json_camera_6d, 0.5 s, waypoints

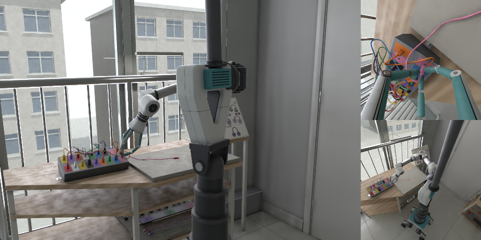R -295 166 1539, -51 83 24, 51 51 -69, 8, tips 0 -8 199, 13 8 200, -6 4 199. Base. Camera 533, -1 -98 -18
{"arm": {"position": [-0.295, 0.166, 1.539], "rotation": [0.694, 0.233, 0.681, 0.508, 0.512, -0.692], "gripper": 0.008, "thumb": [0.000, -0.008, 0.199], "index": [0.013, 0.008, 0.200], "middle": [-0.006, 0.004, 0.199]}, "base": [0.000, 0.000, 0.000]}

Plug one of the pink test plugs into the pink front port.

{"arm": {"position": [-0.296, 0.180, 1.547], "rotation": [0.695, 0.234, 0.680, 0.505, 0.515, -0.693], "gripper": 0.000, "thumb": [0.000, 0.004, 0.194], "index": [-0.004, -0.003, 0.192], "middle": [0.010, -0.006, 0.192]}, "base": [0.000, 0.000, 0.000]}
